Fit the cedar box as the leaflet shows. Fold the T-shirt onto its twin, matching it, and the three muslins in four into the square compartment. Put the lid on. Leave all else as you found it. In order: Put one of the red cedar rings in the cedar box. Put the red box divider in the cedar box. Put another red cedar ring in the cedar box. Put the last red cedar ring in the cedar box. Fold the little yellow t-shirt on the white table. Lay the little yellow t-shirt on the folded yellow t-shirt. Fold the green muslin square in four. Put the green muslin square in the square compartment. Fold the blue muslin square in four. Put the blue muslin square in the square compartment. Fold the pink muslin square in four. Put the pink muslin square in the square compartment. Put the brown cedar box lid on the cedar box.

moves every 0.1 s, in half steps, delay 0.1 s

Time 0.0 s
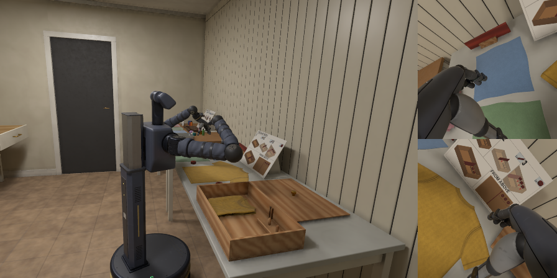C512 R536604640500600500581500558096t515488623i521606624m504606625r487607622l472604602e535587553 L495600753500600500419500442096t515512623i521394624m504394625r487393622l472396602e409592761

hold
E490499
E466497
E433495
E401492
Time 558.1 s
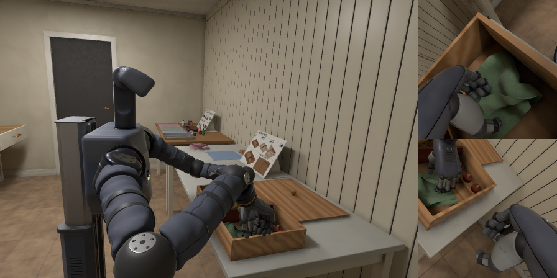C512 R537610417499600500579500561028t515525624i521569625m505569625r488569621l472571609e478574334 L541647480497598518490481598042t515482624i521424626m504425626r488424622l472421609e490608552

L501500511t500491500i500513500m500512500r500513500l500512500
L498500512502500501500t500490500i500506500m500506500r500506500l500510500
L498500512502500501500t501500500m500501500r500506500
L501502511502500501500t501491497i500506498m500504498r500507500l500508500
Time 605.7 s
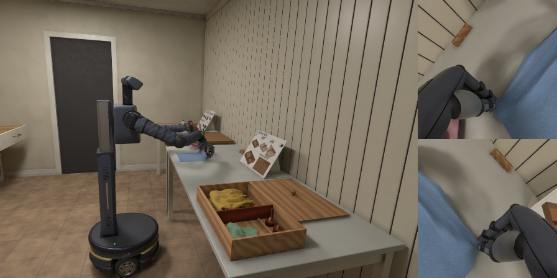C512 R506646747506600502583494555000t517540625i522551626m506548626r488547622l472549609e455597657 L489646805506600502400506504000t517456625i522445627m504455624r487453622l473451609e383606817

R465472489502500492500 L466470492503500490500
R462470490503500490500 L463470493503500490500e459496527
R464470491503500490500 L463470493503500490500
R464470491503500490500 L464468491503500490500
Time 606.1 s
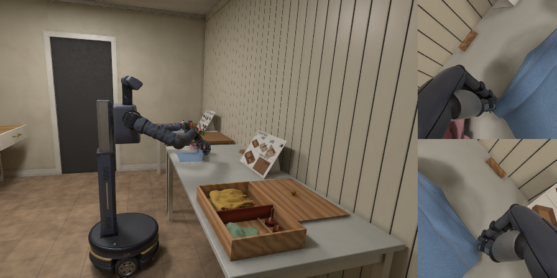C512 R499639745513599504582487555000t517540625i522551626m506548626r488547622l472549609e455597651 L482639803513599504401513504000t517456625i522445627m504455624r487453622l473451609e375606822

R462470490501500489500 L464468491503500490500
R462470490501500491500 L463470493501500491500
R461470492502500492500 L463472493501500491500
R462470490503500490500 L462472490503500490500
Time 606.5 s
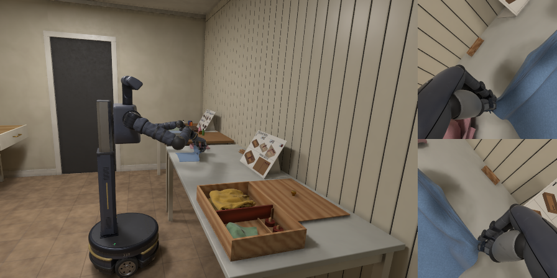C512 R491633743521598506581480555000t517540625i522551626m506548626r488547622l472549609e455597646 L474632801521598506402521504000t517456625i522445627m504455624r487453622l473451609e367606826

R460474489503500490500e500496484 L460476489503500490500
R458484490504500489500e499500486 L458486490504500489500
R456494489502500488500 L457494491504500489500
R456508489502500488500 L459508491502500488500
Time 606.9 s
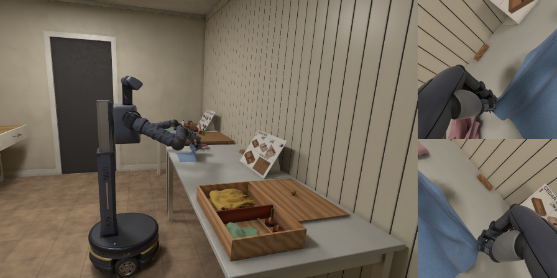C512 R481628741530595509579470554000t517540625i522551626m506548626r488547622l472549609e454598642 L464628799530595509405530505000t517456625i522445627m504455624r487453622l473451609e355606830

R460518489502500488500 L462518490502500488500
R465522489503500490500 L463524488503500490500
R465526489503500490500 L465526489503500490500
R465528489503500490500 L467528490503500490500
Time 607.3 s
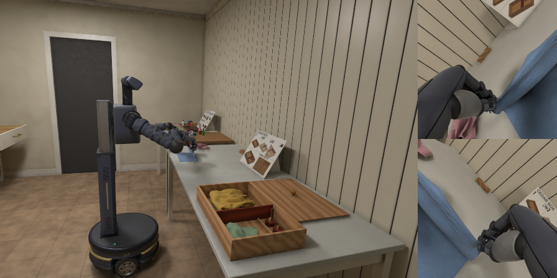C512 R474631739537592511576463553000t517540625i522551626m506548626r488547622l472549609e452602641 L457632797538592511407537506000t517456625i522445627m504455624r487453622l473451609e346608830

R464530491501500489500 L467530493503500490500
R467530490501500489500e487520495 L466528492503500490500
R467528490503500490500 L466528492503500490500
R467528490503500490500 L467528490503500490500
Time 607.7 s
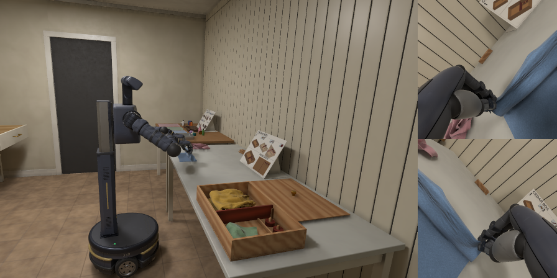C512 R466638737545589512573456552000t517540625i522551626m506548626r488547622l472549609e448608639 L449638795545588513411544507000t517456625i522445627m504455624r487453622l473451609e336611829

R467530490503500490500 L467528490503500490500
R468528491503500490500 L470528492502500492500
R473526491502500492500 L474528492502500492500
R481526494500500493500 L481526494502500492500
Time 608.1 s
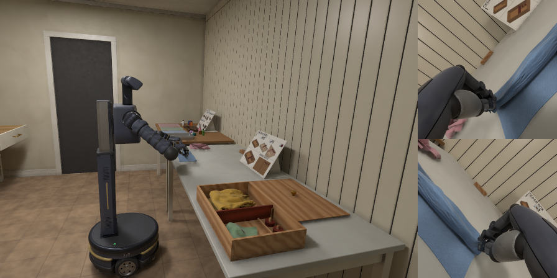C512 R459644735551585515569449551000t517540625i522551626m506548626r488547622l472549609e444613638 L443644793551585514414550508000t517456625i522445627m504455624r487453622l473451609e326614825

R486524497501500494500 L486524497502500492500
R489518499501500494500e494506499 L489518499e482508487
R492512498e498502499 L492512498501500498500e490502494
R497506498501500498500 L496506500501500498500e495502497
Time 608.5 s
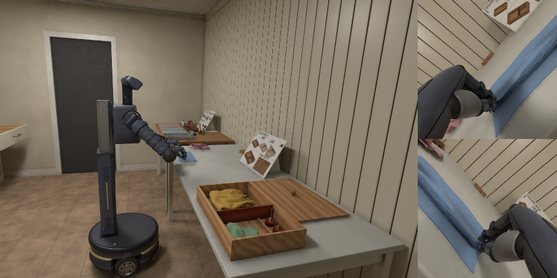C512 R456648734555582515567446551000t517540625i522551626m506548626r488547622l472549609e441617638 L440648792555582515416554508000t517456625i522445627m504455624r487453622l473451609e320617821

hold
L500500500
hold
Rt504538479i496477489 Lt503461478i496527487l500499500
Rt502527487i498486494m499496496r499505501l499505501 Lt502473487i497517493m500501498r500495500l499495500
R498500499t499503497i499504499m498510499r500511500l499512501 L498500499t499499497i499498499m500488501r500490500l498486501
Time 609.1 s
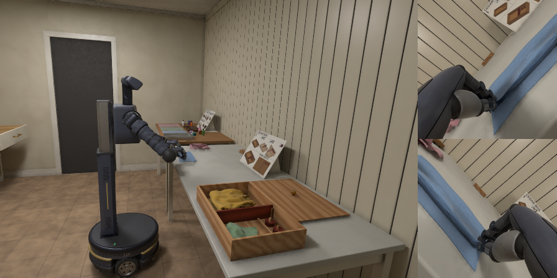C512 R456649734555582515567445551000t517540625i523551626m505548626r487548622l472550609e441617637 L439649792555582515417555509000t516455625i522445627m504454624r487452622l473450609e319617821

R494500499t498486499i499515500m499520499r499519500l500519500 L494498499t499518500i499489499m500478502r500483500l499479501
R490500497t498482500i498517500m500520501r500514500l500514500 L489498499t498524501i501486499m501481501l500485500
R487498495t499482501i498516499m500513500r501509499 L488498498t497526500i500486498m501482500l501493499
R484498496t500493501i499507500m500504500r501506500l501505500 L487498495t499510499i500491498r500493500l501496499
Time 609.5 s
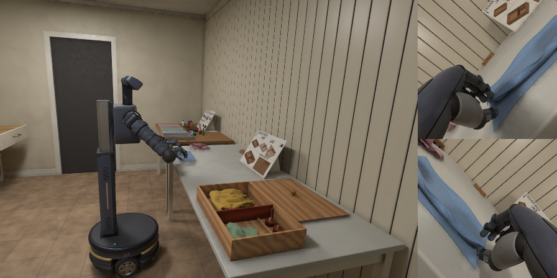C512 R454649733555582515567445551028t515525624i522568626m504569626r487566622l471568610e440618637 L438649792555582516417555509027t515474624i521431626m504432625r487435622l472431610e318617821

R484498496t500499500i499501499 L485498494t500502500i500495499m500495500
R486498497i500499500 L485498494
R486498497i500499500 L486500497i500501501m500502501
R488498498 L488498498i500503500m500503500
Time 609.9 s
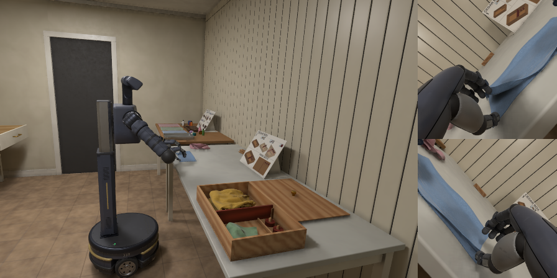C512 R451648732555582515567445551030t515524624i521570625m504569625r488570622l472571610e439619637 L434648791555582516417555509034t515476624i521427625m504428625r487430622l472428609e315616820

R488498498 L489498496i500504501
R490500497 L490500497
R495500497 L494500499
hold
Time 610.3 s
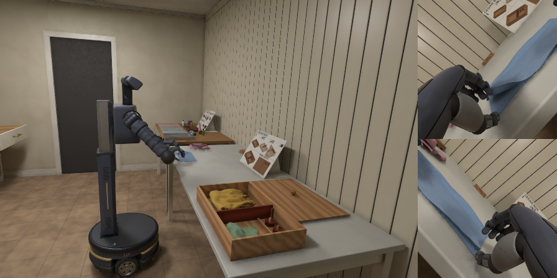C512 R449648732555582515567445551030t515524624i521569625m504569625r488570622l472571610e439620637 L432648790555582516417555509031t515476624i521430626m504430625r487430622l472428609e313615820

R500500500
hold
Li500501499
L497500498499500502500
L492500498500500504500
L486498497499500506500i500499500
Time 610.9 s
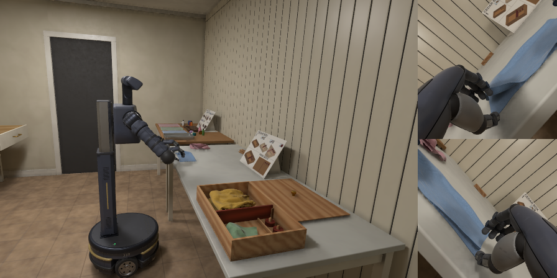C512 R449648732555582515567445551030t515524624i521569625m504569625r488570622l472571610e439620637 L432648790554583515416554508030t515476624i521431625m504430625r487430622l472428609e313615820

L481498496498500508500
L481500496497500510500
L481500496497500510500
L482498495498500508500
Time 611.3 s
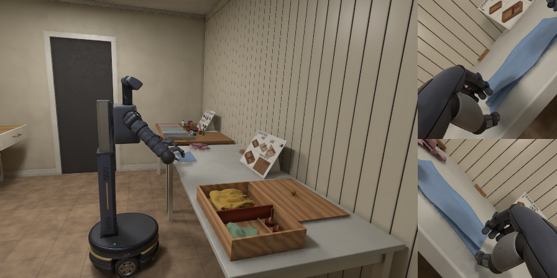C512 R449648732555582515567445551030t515524624i521569625m504569625r488570622l472571610e439620637 L428648789549586514413549507031t515476624i521431625m504430625r487430622l472428609e312611823

L481500496498500508500
L486500497499500506500
L489498499500500504500
hold
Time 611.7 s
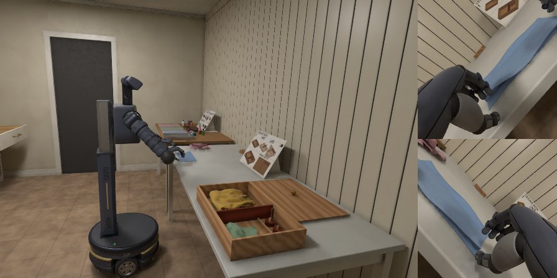C512 R449648732555582515567445551030t515524624i521569625m504569625r488570622l472571610e439620637 L424648788544589513410544507031t515476624i521431625m504430625r487430622l472428609e312607825

L498500499499500502500
hold
hold
R502492501497498505500e511488501 L500494500499498502500
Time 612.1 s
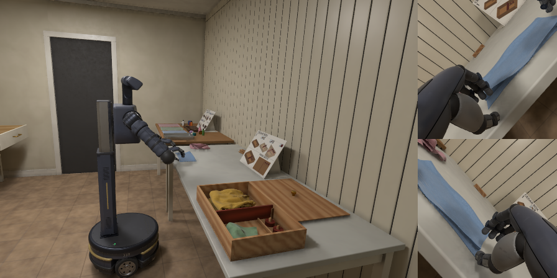C512 R449648732555582515567445551030t515524624i521569625m504569625r488570622l472571610e439620637 L423648788544589512410543507031t515476624i521431625m504430625r487430622l472428609e312607826

R502484501495494509500 L497488498496496507500
R503476499492492514500 L496482500495496513500
R503470499491490520500 L496476500493494517500
R504466500490490522500 L500472500491492520500
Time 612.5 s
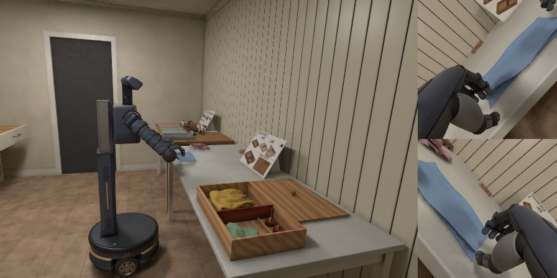C512 R449643732545588514569456557030t515524624i521569625m504569625r488570622l472571610e443614636 L422644788535593510407535502031t515476624i521431625m504430625r487430622l472428609e315604829

R503468502488490521500 L506470501492490523500
R503468502489490519500 L510468503492490523500
R502468501489490519500e525462501 L511468501491492520500
R502474501491492516500 L507474500493494517500
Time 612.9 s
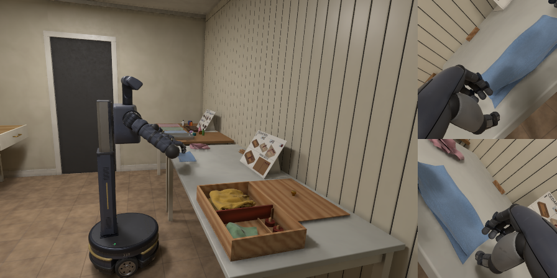C512 R449637732530595509570472566030t515524624i521569625m504569625r488570622l472571610e448607636 L423638788519598505402519493031t515476624i521431625m504430625r487430622l472428609e325604831

R503482499494494510500 L504482500496494511500
R501492498
R500496500501500503500
hold
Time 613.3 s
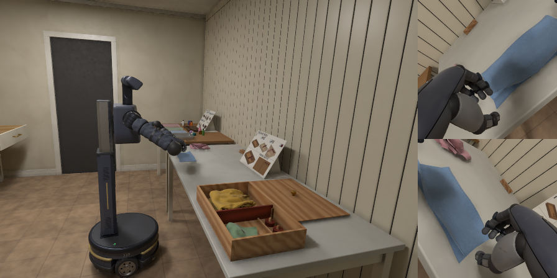C512 R449634732525597507569477568030t515524624i521569625m504569625r488570622l472571610e449604636 L424636788514599504401514490031t515476624i521431625m504430625r487430622l472428609e328605831

hold
L511504504499500506500
L523508508499498511500
L535512511497498514500
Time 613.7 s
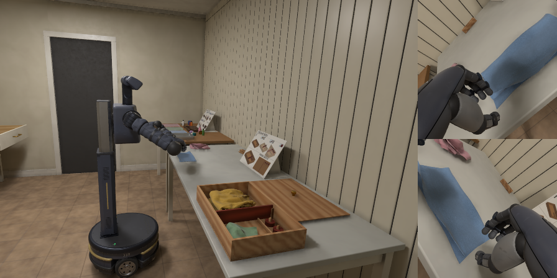C512 R449634732525597507570477568030t515524624i521569625m504569625r488570622l472571610e449604636 L426637789510599503401510489031t515476624i521431625m504430625r487430622l472428609e332607831

L545516514496498519500
L548516516495498520500
L548516516495498520500
L547518515496498519500
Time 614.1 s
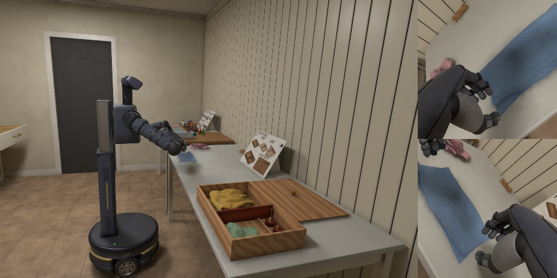C512 R449634732525597507570477568030t515524624i521569625m504569625r488570622l472571610e449604636 L436640792494600500401494488031t515476624i521431625m504430625r487430622l472428609e346611828

L541520512497498517500
L529526510498498512500
L516530504499498506500
R498500499 L505530503
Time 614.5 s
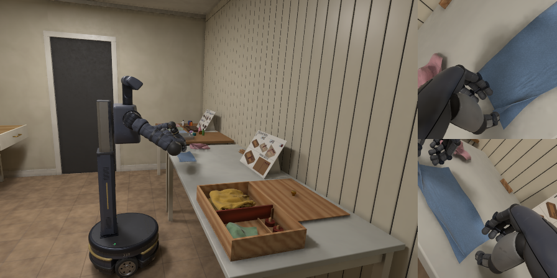C512 R449634732525597507570477568030t515524624i521569625m504569625r488570622l472571610e449604636 L442646794484599497402484487031t515476624i521431625m504430625r487430622l472428609e354613825

L497526501
L488518498
L478510494
L476504493
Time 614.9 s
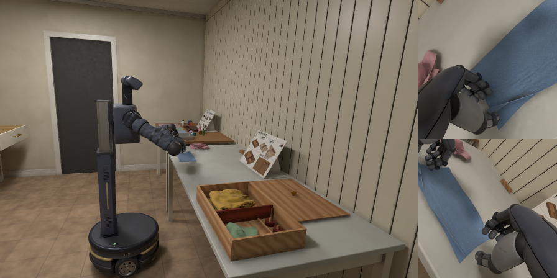C512 R449634732525597507569477568030t515524624i521569625m504569625r488570622l472571610e449605636 L441650794485599498402484487031t515476624i521431625m504430625r487430622l472428609e352615825

L475500495
L475500495
L473500494
L473500494
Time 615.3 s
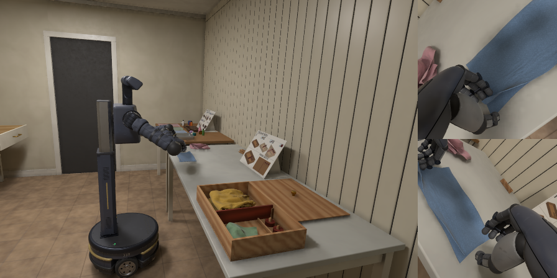C512 R449634732525597507570477568030t515524624i521569625m504569625r488570622l472571610e449605636 L435651793485599498402485487031t515476624i521431625m504430625r487430622l472428609e348614826

L475500495
L475500495
L475498495e482488511
L478492494
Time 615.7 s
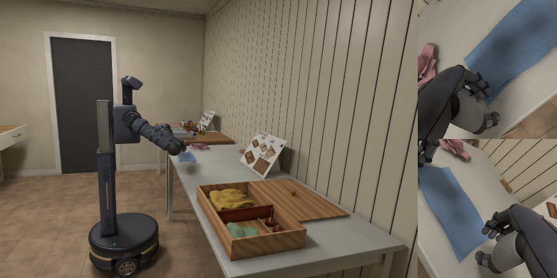C512 R449634732525597507570477568030t515524624i521569625m504569625r488570622l472571610e449605636 L429650792485599498402485486031t515476624i521431625m504430625r487430622l472428609e342612828

L482484495
L488476498
L494468499
L498466499
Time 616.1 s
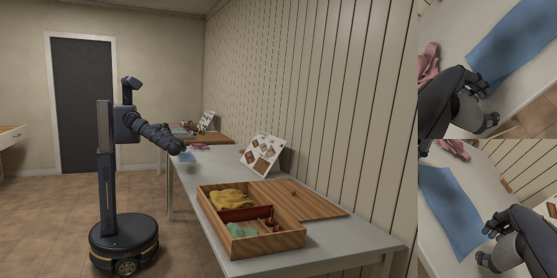C512 R449634732525597507569477568030t515524624i521569625m504569625r488570622l472571610e449605636 L426646791485599498402485486031t515476624i521431625m504430625r487430622l472428609e341610829

L498468499
L500474500
L498482499
L500490500
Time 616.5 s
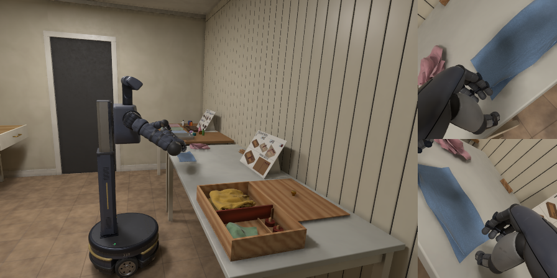C512 R449634732525597507569477568030t515524624i521569625m504569625r488570622l472571610e449605636 L426640791485599498402485486031t515476624i521431625m504430625r487430622l472428609e342608830

hold
L500500500
hold
R502500501 L500500500500502500500
R505502503498502503500 L502502501500506500500
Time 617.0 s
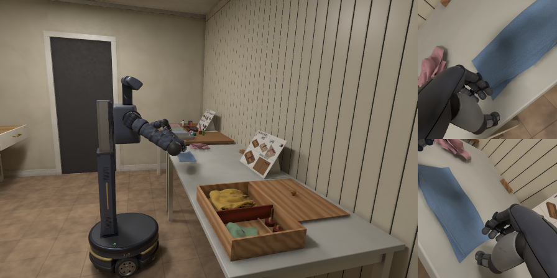C512 R449634732525597507569477568030t515524624i521569625m504569625r488570622l472571610e449605636 L426639791485599498402485487031t515476624i521431625m504430625r487430622l472428609e343608830

R511504504497506505500 L506502501500514500500
R521508507498510508500 L508502502500522500500
R526510510498512512500 L510504503499528497500
R528510511497512514500 L511506504499530497500
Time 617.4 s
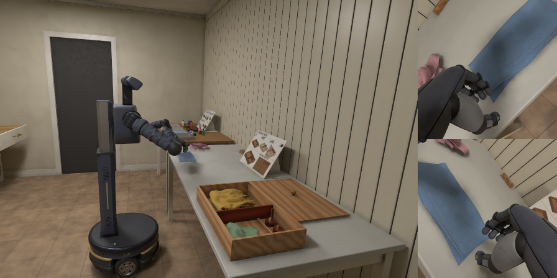C512 R453636733519598504575483564030t515524624i521569625m504569625r488570622l472571610e450605639 L427640791485599500401485503031t515476624i521431625m504430625r487430622l472428609e342607831

R528510511498512512500 L511504504499530497500
R528512511498512512500 L511504504499530497500
R528512511498512512500 L511504504498532499500
R529510510498512512500 L511504504498532499500
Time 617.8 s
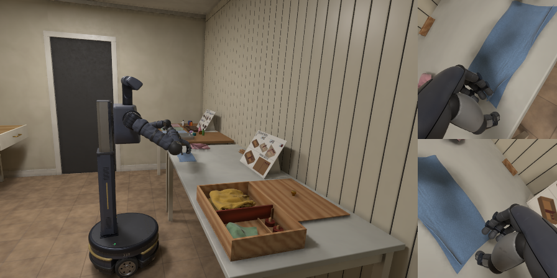C512 R458639735510600500581492558030t515524624i521569625m504569625r488570622l472571610e450605642 L430641792487599503404486523031t515476624i521431625m504430625r487430622l472428609e342606832

R529510510498514512500e505494519 L511504504499530497500
R528512511498514512500e507492520 L510504503499530497500
R526512510498512512500e502498520 L510504503499530497500
R525514509498510512500 L511504504498530499500
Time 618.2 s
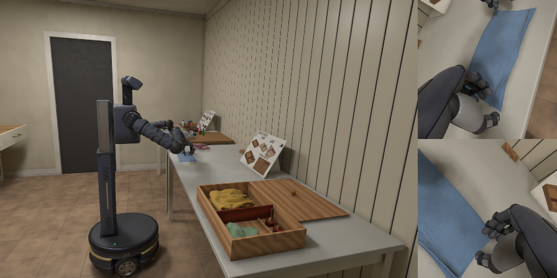C512 R465641738498600498588503548030t515524624i521569625m504569625r488570622l472571610e451604647 L432642793489599505413488548031t515476624i521431625m504430625r487430622l472428609e345605832

R521516507497508510500 L511504504498532499500
R514516503499506506500 L511504504499532497500
R508516502500504504500 L510504503499530497500
R503516502499502502500 L510506503499530497500
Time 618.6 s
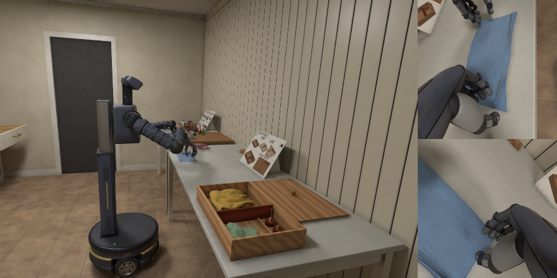C512 R468645739492600496589509544030t515524624i521569625m504569625r488570622l472571610e451605649 L435643794492599506427490567031t515476624i521431625m504430625r487430622l472428609e348605831

R502514501 L511508504499530497500
R500512500 L511512504500530500500
R500512500 L510516503500530500500
R501512498 L505518503498522499500
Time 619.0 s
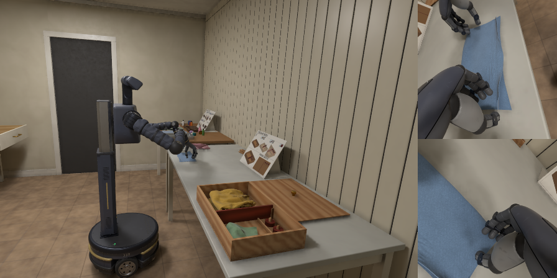C512 R468648739492600496590509544030t515524624i521569625m504569625r488570622l472571610e450607649 L438646795495600507444491583031t515476624i521431625m504430625r487430622l472428609e353606830

R500512500 L503522502500512500500
R500512500 L502522501
R500512500 L500520500
R500510500 L498516499
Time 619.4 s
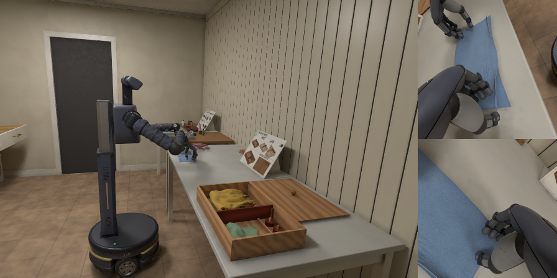C512 R468651739492600496590509544030t515524624i521569625m504569625r488570622l472571610e450607649 L438650796495600508449491586031t515476624i521431625m504430625r487430622l472428609e354608829

R500506500 L498510499
L500504500
hold
Lm500501501
Li500500501
hold
L498502499m499500500
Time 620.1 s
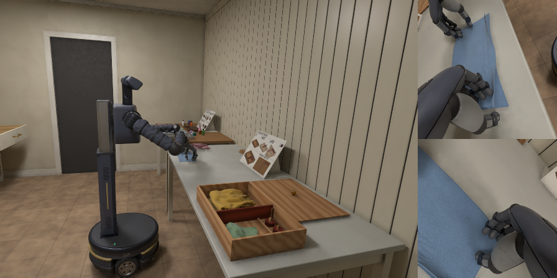C512 R468652739492600496590509544030t515524624i521569625m504569625r488570622l472571610e449608649 L438651795495600507449491586030t515476624i521431626m504431626r487430622l472428609e354608829

R502502501500498500500 L497502498500498500500
R506502501500496500500 L495502497500496500500
R508500502500494500500 L492502493500494500500
R511500504500490500500 L489502491500490500500
